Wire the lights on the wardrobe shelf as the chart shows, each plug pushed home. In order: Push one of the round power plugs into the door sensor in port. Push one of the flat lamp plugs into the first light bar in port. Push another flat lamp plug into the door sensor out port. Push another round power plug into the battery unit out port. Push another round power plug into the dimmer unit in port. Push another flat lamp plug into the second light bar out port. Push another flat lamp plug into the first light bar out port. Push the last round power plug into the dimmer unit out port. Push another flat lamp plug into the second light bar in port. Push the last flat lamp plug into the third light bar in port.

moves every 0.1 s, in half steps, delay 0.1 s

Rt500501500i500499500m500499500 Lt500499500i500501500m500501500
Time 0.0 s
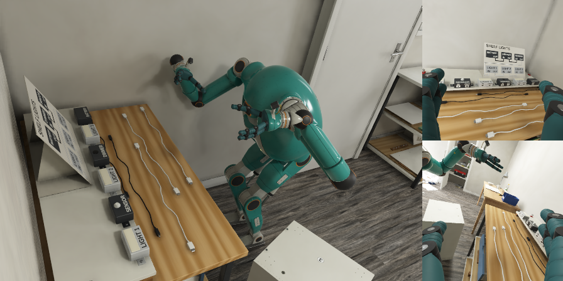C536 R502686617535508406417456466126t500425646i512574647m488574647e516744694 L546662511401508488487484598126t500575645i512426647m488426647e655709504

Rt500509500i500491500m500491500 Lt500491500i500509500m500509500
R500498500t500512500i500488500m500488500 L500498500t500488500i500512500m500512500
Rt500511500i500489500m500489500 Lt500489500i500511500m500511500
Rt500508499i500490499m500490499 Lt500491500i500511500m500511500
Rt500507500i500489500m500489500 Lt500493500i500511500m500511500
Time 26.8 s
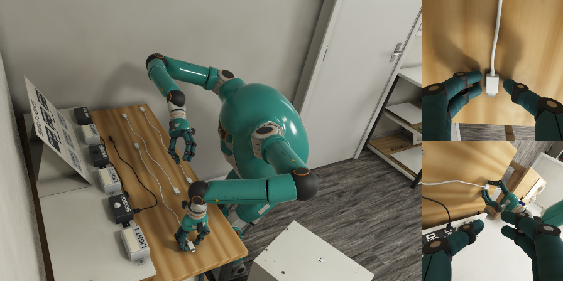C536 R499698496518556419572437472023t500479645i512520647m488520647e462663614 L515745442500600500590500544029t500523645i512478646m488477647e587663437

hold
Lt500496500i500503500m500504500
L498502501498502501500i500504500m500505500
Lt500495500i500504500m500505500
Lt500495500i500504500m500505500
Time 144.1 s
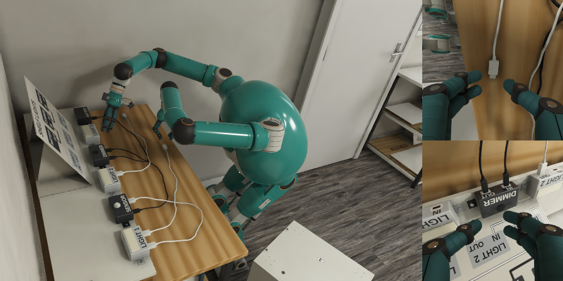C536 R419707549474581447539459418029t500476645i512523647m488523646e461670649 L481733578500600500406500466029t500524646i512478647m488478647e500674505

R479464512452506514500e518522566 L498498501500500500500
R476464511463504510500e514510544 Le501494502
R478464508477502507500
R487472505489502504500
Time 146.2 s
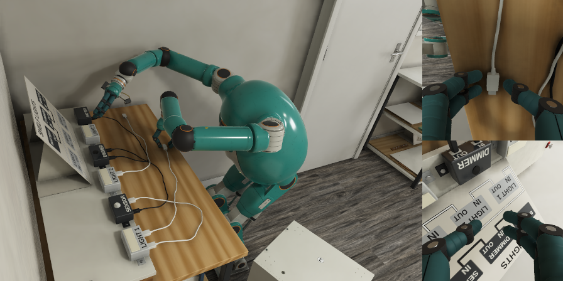C536 R412695552463550422542434437029t500476645i512523647m488523647e465674665 L481743575500600500405500468029t500524646i512478647m488478647e501680503

L500504500
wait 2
L498500501t500495500i500505500m500505500
L498498501
Lt500495500i500505500m500505500
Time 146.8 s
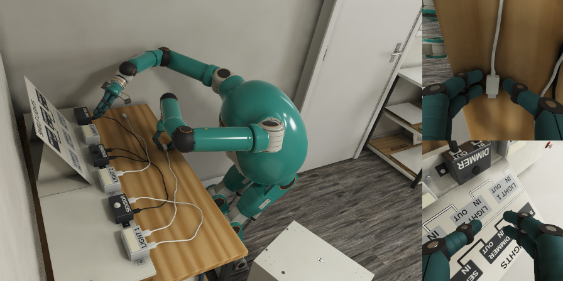C536 R412695552462550422542434437029t500476645i512523647m488523647e466674665 L481745575500600500405500468025t500521646i512479647m488479647e501681503

L501502502t500495500i500505500m500505500
Lt500495500i500505500m500505500
L500502500t500495500i500505500m500505500
Lt500498500i500501500m500501500
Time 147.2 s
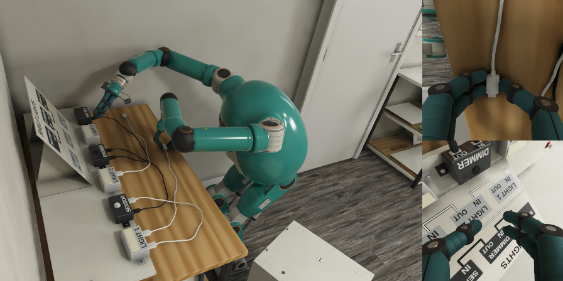C536 R412695552462550422542434437029t500476645i512523647m488523647e465674665 L481745575500600500405500468015t500517646i512484647m488484647e501681503

Lt500481491i500514494m500514494
Lt500466478i500527486m500527486
Lt500457466i500536478m500536478
Lt500459468
Lt500460469i500536478m500536478
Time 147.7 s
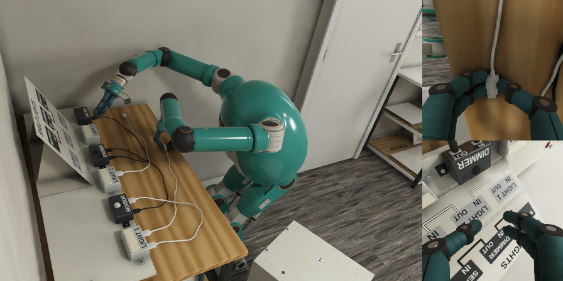C536 R412695552462550422542434437029t500476645i512523647m488523647e465674665 L481745575500600500405500468011t500513644i512485646m488485646e501681503

Lt500461470
Li500537478m500537478
L500498500
L500486500
L500468500
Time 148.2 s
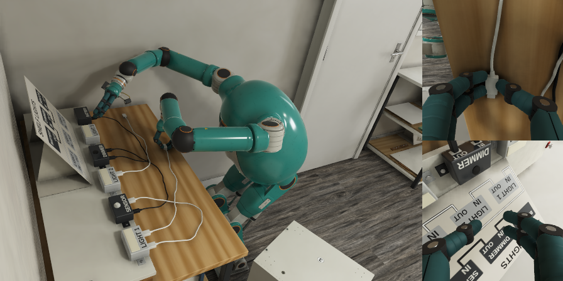C536 R412695552463550422542434437029t500476645i512523647m488523647e465674665 L481744575500600500405500468011t500513644i512485646m488485646e501681503

L502446499
L500430494500494500500e504454499
L491424471500476500500
L483430444503456501500
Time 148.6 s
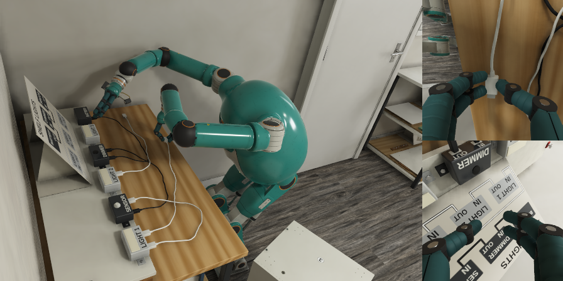C536 R412695552463550422542434437029t500476645i512523647m488523647e465674665 L481732574500600500407500464011t500513644i512485646m488485646e501674502

L478456425504436500500
L475484416504422499500
L473498412504416499500e532496432
L473500412504416500500e535492435
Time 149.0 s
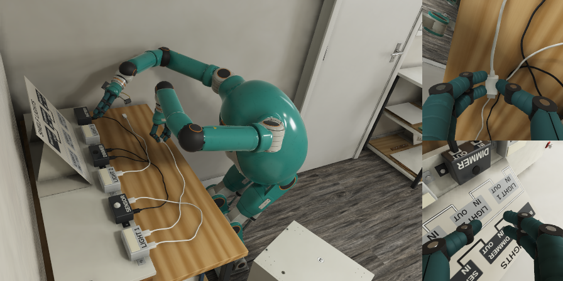C536 R412695552463550422542434437029t500476645i512523647m488523647e466674665 L476724557500600502436501423011t500513644i512485646m488485646e506669490

L476500413504416500500e537496439
L476500413504416499500e535500446
L473500412506416498500e534500453
L472500410506418498500t500461472e536498454
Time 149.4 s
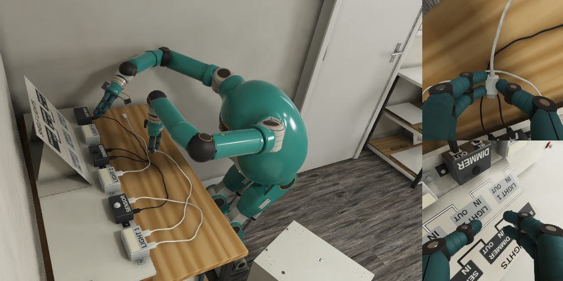C536 R412695552463550422542434437029t500476645i512523647m488523647e466674665 L470724538498600504495504400011t500513644i512485646m488485646e514669477

L470500402504428499500
L469500396504444499500
L465502396502468499500
L463508403500488500500
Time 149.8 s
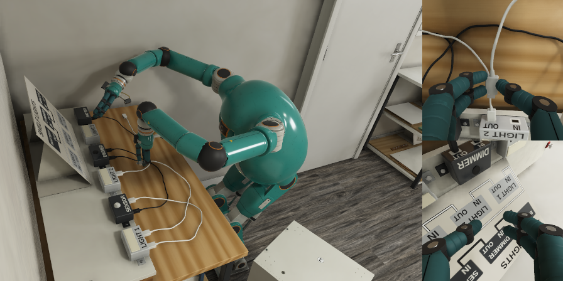C536 R412695552463550422542434437029t500476645i512523647m488523647e466674665 L463724516497600506543506410011t500513644i512485646m488485646e522669467

L460520423
L462528446
L469528469
L477522483
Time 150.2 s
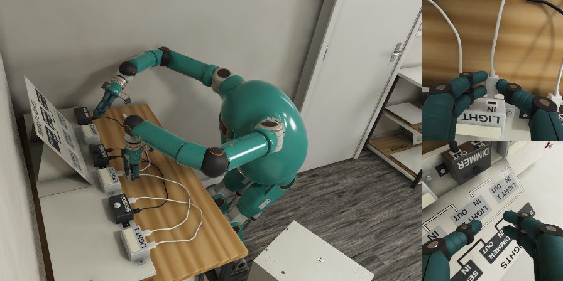C536 R412695552462550422542434437029t500476645i512523647m488523647e466674665 L455729501497600506545506411011t500513644i512485646m488485646e524672464

L487512494e492498507
L496504500
hold
hold
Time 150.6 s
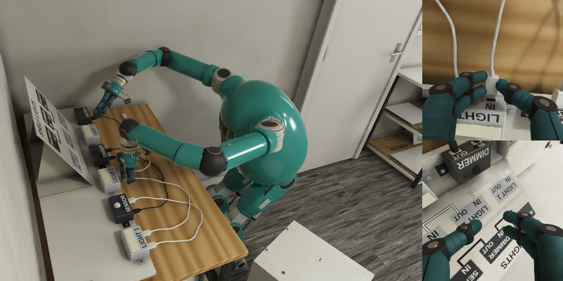C536 R412695552462550422542434437029t500476645i512523647m488523647e466674665 L453731500497600506545506411011t500513644i512485646m488485646e523673466

L497504499
L496508500
L496506500
L497502497
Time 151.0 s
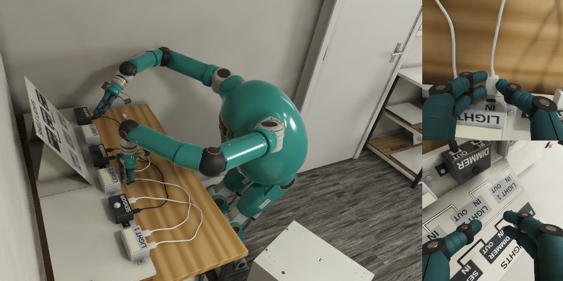C536 R412695552463550422542434437029t500476645i512523647m488523647e466674665 L452732500497600505545506411011t500513644i512485646m488485646e522674466

L494500496
L490500495
L490500495
L490500495
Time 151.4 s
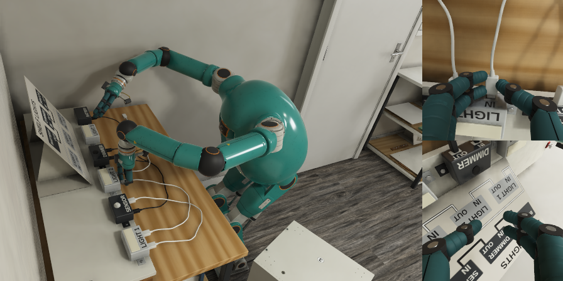C536 R412695552462550422542434437029t500476645i512523647m488523647e466674665 L450732499497600506545506411011t500513644i512485646m488485646e522674467

Li500537477m500537477
hold
L495502498500500500500
hold
hold
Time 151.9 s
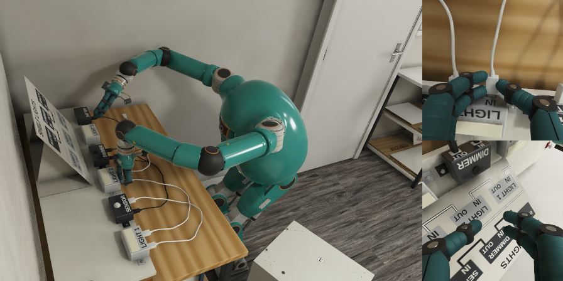C536 R412695552462550422542434437029t500476645i512523647m488523647e466674665 L450732499498600506545506411011t500513644i512485646m488485646e521674467

L492502495499502503500
L486502492498502505500
L484502491498502507500
L483502489498502507500
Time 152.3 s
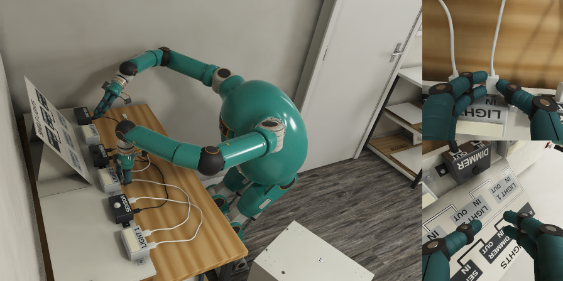C536 R412695552462550422542434437029t500476645i512523647m488523647e466674665 L450732498497600505544506410011t500513644i512485646m488485646e521674467

L483502489498502505500t500462473
L483502489498502505500t500460469i500536479m500536479
L483502489
hold
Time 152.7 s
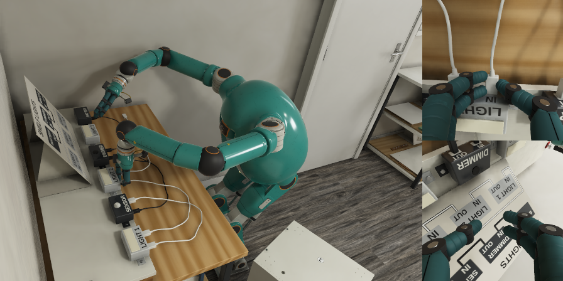C536 R413695552462550422542434437029t500476645i512523647m488523647e466674665 L449732498494600504541506409011t500513644i512485646m488485646e521674467

L492500495500494500500
L497500499501492497500
L500500500502494495500
L500500500502496495500
